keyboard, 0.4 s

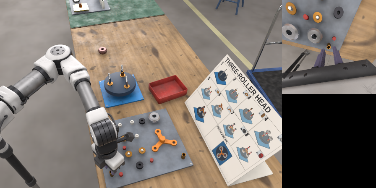R -104 787 387, 0 100 0, 72 0 -69, 25. Base. Camera 842, 0 72 69, 100 -1 0

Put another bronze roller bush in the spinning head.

> f16
